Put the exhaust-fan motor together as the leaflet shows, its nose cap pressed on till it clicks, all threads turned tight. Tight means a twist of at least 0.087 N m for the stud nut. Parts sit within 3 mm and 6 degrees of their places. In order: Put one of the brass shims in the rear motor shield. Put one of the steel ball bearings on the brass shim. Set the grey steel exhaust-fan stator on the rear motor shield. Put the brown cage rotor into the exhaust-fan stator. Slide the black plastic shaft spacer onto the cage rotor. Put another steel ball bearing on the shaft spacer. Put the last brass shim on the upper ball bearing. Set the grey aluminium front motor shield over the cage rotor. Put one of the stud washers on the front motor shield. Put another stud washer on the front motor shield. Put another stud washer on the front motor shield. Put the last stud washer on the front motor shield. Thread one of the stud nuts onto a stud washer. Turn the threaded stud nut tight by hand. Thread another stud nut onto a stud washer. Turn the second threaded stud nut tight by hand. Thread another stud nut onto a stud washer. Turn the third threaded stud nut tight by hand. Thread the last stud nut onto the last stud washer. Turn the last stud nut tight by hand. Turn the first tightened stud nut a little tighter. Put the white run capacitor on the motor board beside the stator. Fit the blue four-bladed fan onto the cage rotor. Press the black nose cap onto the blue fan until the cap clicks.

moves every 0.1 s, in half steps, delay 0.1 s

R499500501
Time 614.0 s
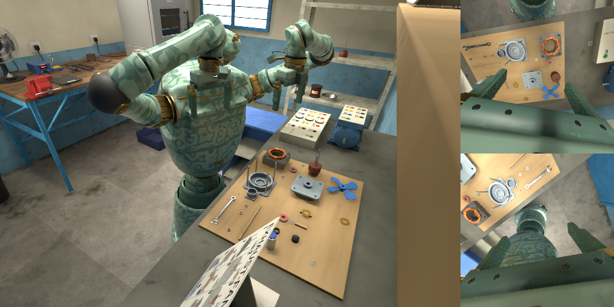C534 R489578421500600500420500440110e434551383 L553581446499600500579501561110e593548502

R489500494
R472504480 L499498501
R452506463
R432508449
R423512442
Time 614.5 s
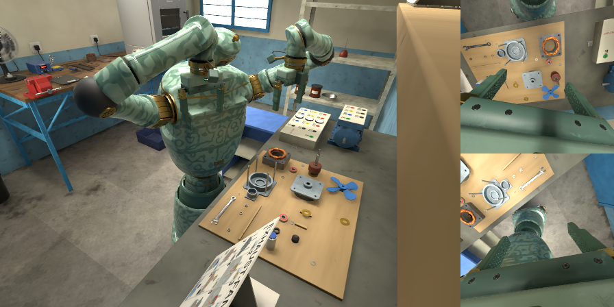C534 R479579413501600500420501440110e420554383 L553581446499600500579501561110e593548502

R420512439
R431510447
R448506462e435510528
R468502476e456496527
R487500490
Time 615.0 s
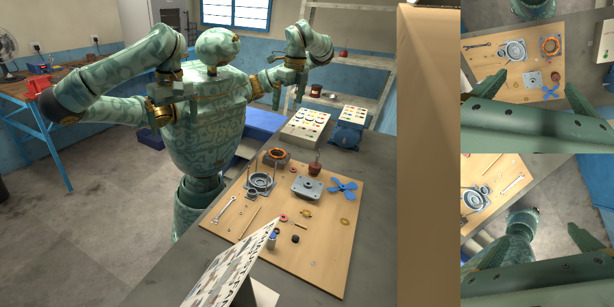C534 R463582400501600501420501439110e399560389 L553580446499600500579501561110e593548502

hold
hold
hold
B501497500
B502490502
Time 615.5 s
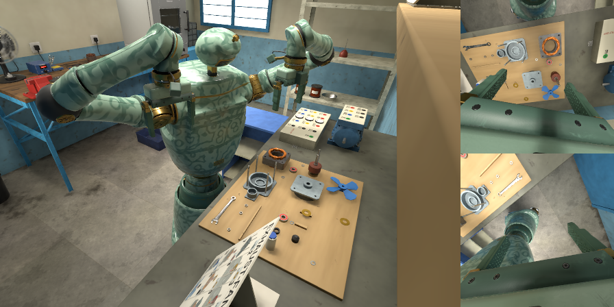C534 R463582400500600500420500440110e399560389 L553581446499600500579501561110e593548501

B504481504
B506471505
B507463506
B509455508
B510448509
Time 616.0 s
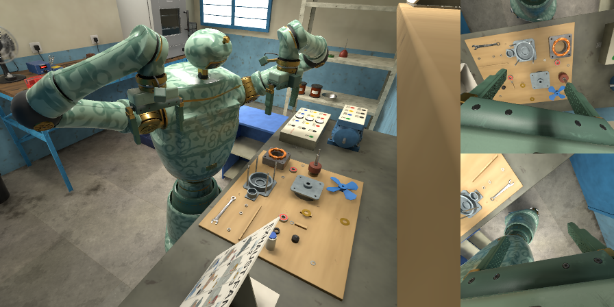C534 R453582387500600500422500438110e390560374 L543581435499600500578501563110e582548491

B511444510
B513440511
B513438511
B513437511
B512440510
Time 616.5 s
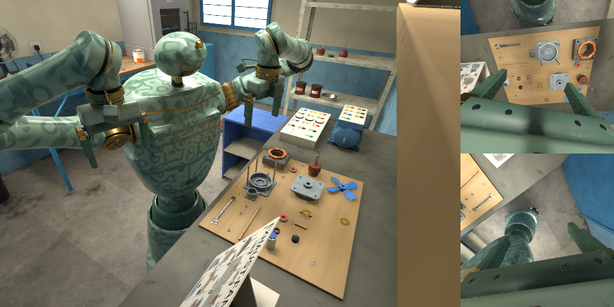C534 R436582360500600500424501435110e374560345 L523581412499600500575501566110e561548470

B512441510
B511446510
B510451509
B508459507
B506467506
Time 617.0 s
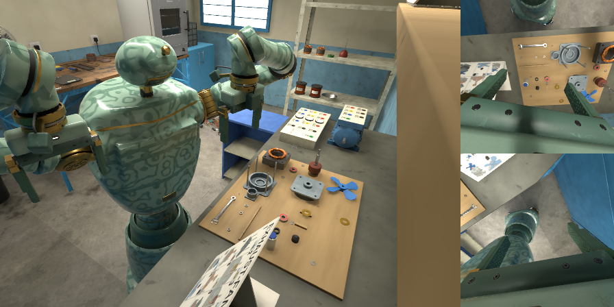C534 R422582337501600501427501432110e360560320 L508581391500600500573500568110e543548451

L502500506 B505475504
B503486502
hold
hold
hold
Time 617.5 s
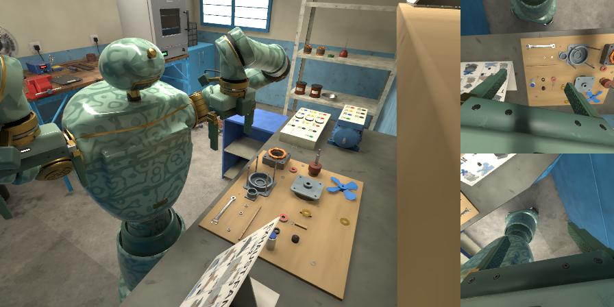C534 R420582332500600500427501432110e357560314 L505581387499600500572501569110e539548446

hold
L532522498500482500500
L568546499500462500500
L592562500500450500500
L601570498500444500460
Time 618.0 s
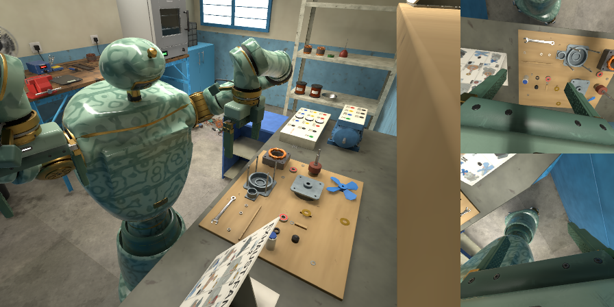C534 R420582332500600500427501432110e357560314 L517589387499600500553501585110e544554451

L602572496500442497460
L604572496500442497460
L606572497499442498467
L606572497499440498500
L606572497500442497500
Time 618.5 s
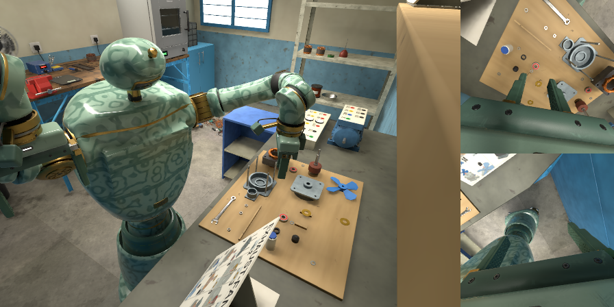C534 R420582332500600500427501432110e357560314 L549612385499600500495500600041e550568456

L604572496500442497500
L606572495499442498500
L607572496499442498500
L606574497500440497500
L604572496499440496500
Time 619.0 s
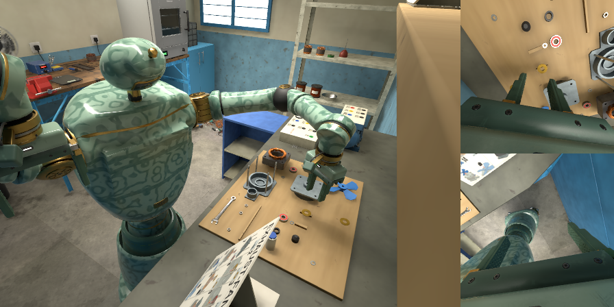C534 R420582332500600500427501432110e357560314 L578632384499600501442499581041e552579452

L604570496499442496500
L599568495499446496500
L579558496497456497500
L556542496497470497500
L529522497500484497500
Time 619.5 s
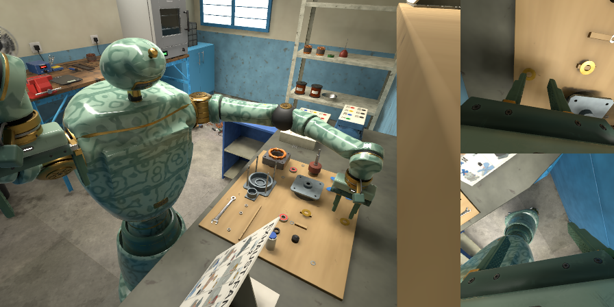C534 R420582332500600500427500432110e357560314 L598647384499600500415499553041e550590437

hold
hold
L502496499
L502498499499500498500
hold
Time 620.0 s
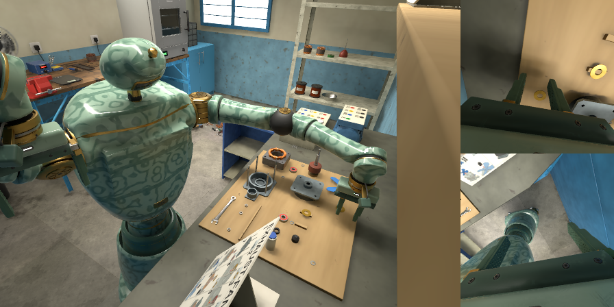C534 R420582332500600500427500432110e357560314 L600648383500600500414500551041e549591435

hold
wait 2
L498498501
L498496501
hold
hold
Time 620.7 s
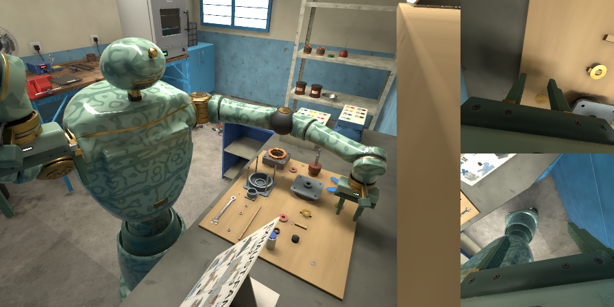C534 R420582332500600500427501432110e357560314 L600648383500600500414500551041e549590435

hold
L504498537
L512496572
L515496583
L509502569
L504502540
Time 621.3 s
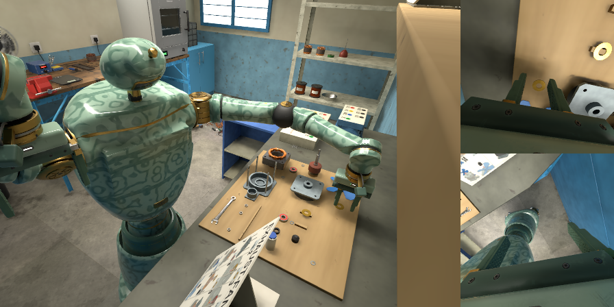C534 R420582332500600500427501432110e357560314 L602648399501600500414501551041e553589452

hold
hold
hold
L500500500500498500500
L500504500
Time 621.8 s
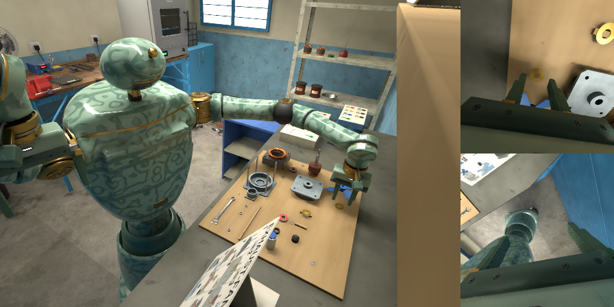C534 R420582332500600500427501432110e357560314 L602648400500600500414500550041e553590453

L498508501
L498510501
L501510502
L501510502
L500510500
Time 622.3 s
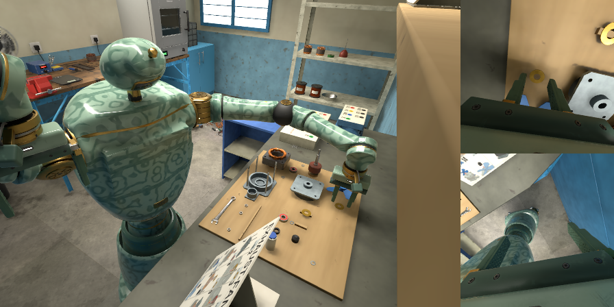C534 R420582332500600500427501432110e357560314 L603651400500600500414500550041e553591453

L498510501
L498510501
L498510501
L500510500
L500510500498500501500
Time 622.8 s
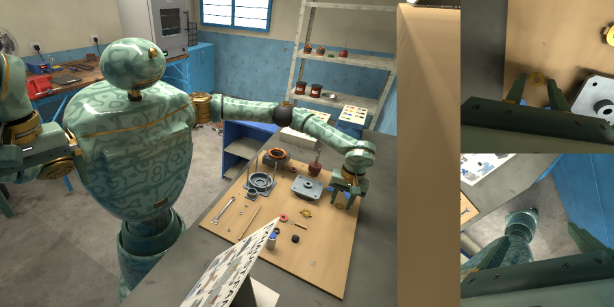C534 R420582332500600500427501432110e357560314 L603654400500600500414500550041e553593453

L498510501
L500510503500500500500
L500498500
hold
L500500500
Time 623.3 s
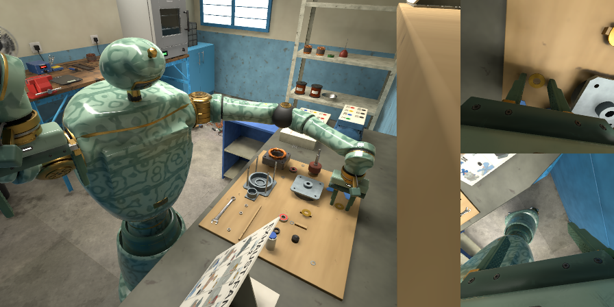C534 R420582332500600500427501432110e357560314 L603654400500600500414500550041e553593452

hold
hold
hold
L500498503500500500485
hold
hold
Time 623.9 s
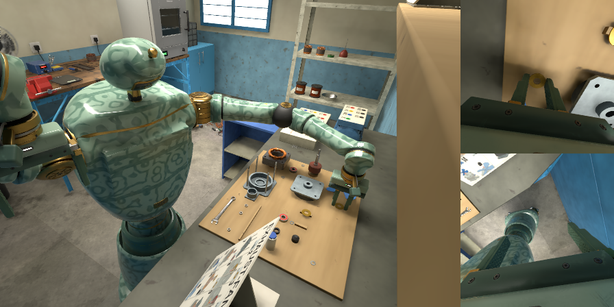C534 R420582332500600500427501432110e357560314 L603654400500600500414500550030e553593453

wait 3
L488472504
L475446510
L452440520
L432448527
L420462531
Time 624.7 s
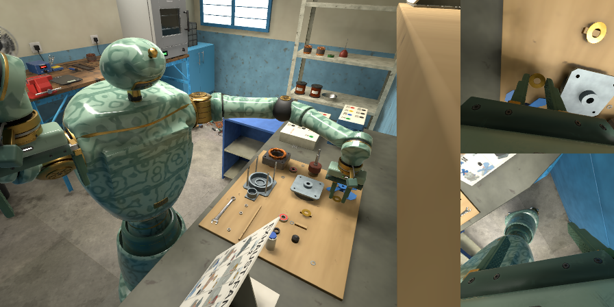C534 R420582332500600500427501432110e357560314 L593643404501600500414501550030e554587465

L414474533
L409486537
L406494537
L404500536
L404504536
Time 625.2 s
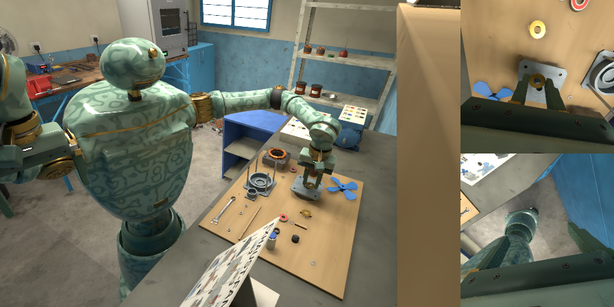C534 R420582332500600501427501432110e357560314 L571639412501600500414501550030e551587483

L405508538
L405510538
L402510538
L406512537
L423518531
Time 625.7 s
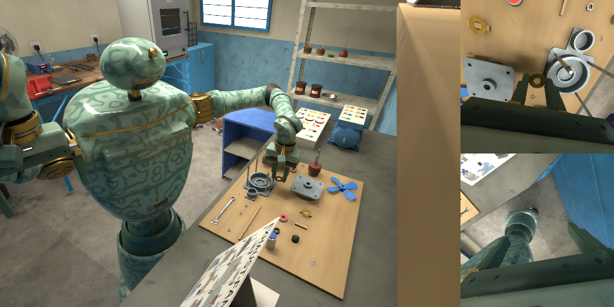C534 R420582332500600500427501432110e357560314 L545642422501600500414501550030e546589495

L443520522500500503500
L469514512
hold
hold
hold
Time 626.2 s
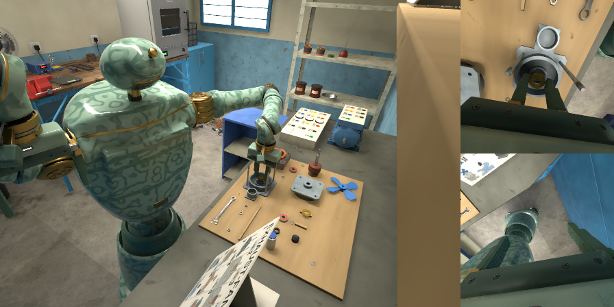C534 R420582332500600500427501432110e357560314 L535645426500600500414500550030e545590498

L500502500
L498506501
L498510501
L500510503
L500510503
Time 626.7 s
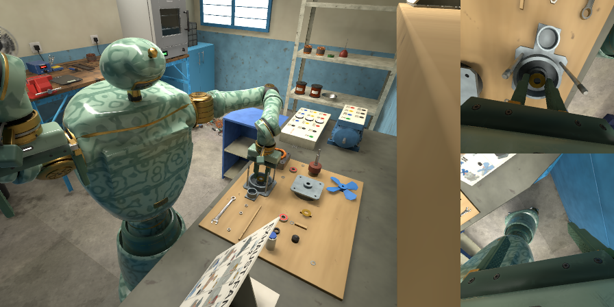C534 R420582332500600500427501432110e357560314 L535647427500600500414500550030e545591498

L500510503
L498510501
L498510501
L498510501500500500510
L500506500500500500509
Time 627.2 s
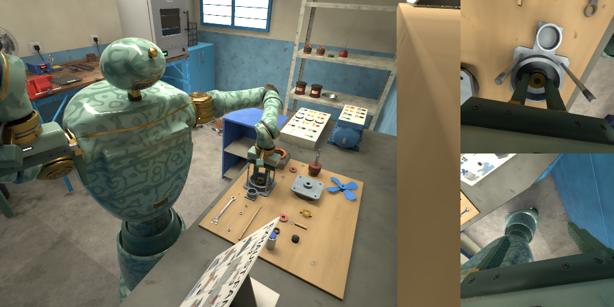C534 R420582332500600500427501432110e357560314 L535650427500600500414500550041e545592498

hold
hold
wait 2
L500460500
L501418502500498500500
L511396507500488500500
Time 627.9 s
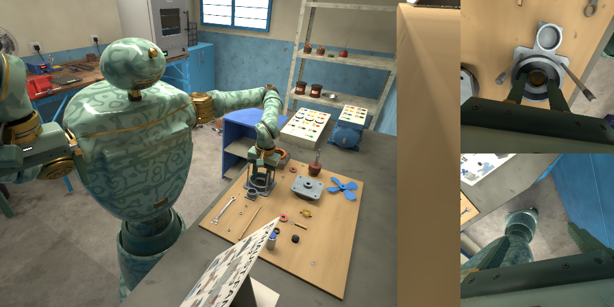C534 R420582332500600500427500432110e357560314 L535645427500600500414500550039e545590498

L521394514500472500503
L541422526501450502500
L558458538503430500500
L572498545502414499500
L577530548502406499500
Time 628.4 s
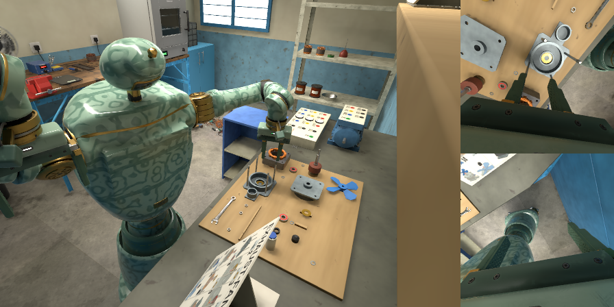C534 R419582332500600500427501432110e357560314 L548626434500600500400500500042e541588504

L578548550502404499500
L580554552502404499500
L577556551500406497500
L573558549500410497500
L552558536500436497500
